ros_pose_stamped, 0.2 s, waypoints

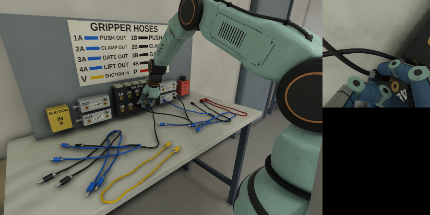R 682 -108 55, 35 0 -94, 94 -1 35, 20, tips 0 27 99, 12 4 142, -14 3 143. Base. Camera -57 398 413, 72 -59 -37, -63 -77 -1
pose: {position: {x: 0.6821, y: -0.1081, z: 0.0548}, orientation: {x: 0.697, y: 0.694, z: 0.129, w: 0.125}}
gripper: {position: 0.0198}
thumb: {thumb_x: 0.0000, thumb_y: 0.0272, thumb_z: 0.0991}
index: {index_x: 0.0116, index_y: 0.0041, index_z: 0.1419}
middle: {middle_x: -0.0138, middle_y: 0.0029, middle_z: 0.1433}
base: {forward: 0.0000, left: 0.0000, turn_left: 0.000}

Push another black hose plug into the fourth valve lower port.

pose: {position: {x: 0.6905, y: -0.1157, z: 0.0585}, orientation: {x: 0.697, y: 0.694, z: 0.129, w: 0.125}}
gripper: {position: 0.0048}
thumb: {thumb_x: 0.0000, thumb_y: 0.0271, thumb_z: 0.0992}
index: {index_x: -0.0015, index_y: 0.0018, index_z: 0.1352}
middle: {middle_x: 0.0012, middle_y: 0.0015, middle_z: 0.1359}
base: {forward: 0.0000, left: 0.0001, turn_left: 0.000}
